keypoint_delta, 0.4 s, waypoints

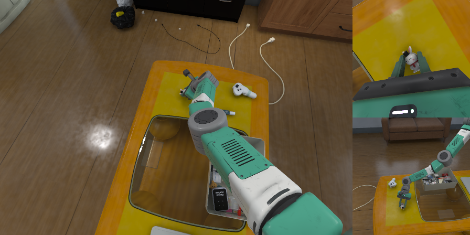R 46 814 518, -40 86 32, 51 -9 86, 32. Base. Camera 851, 0 91 41, 100 0 0

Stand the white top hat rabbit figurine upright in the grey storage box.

R592492425497499442448500448
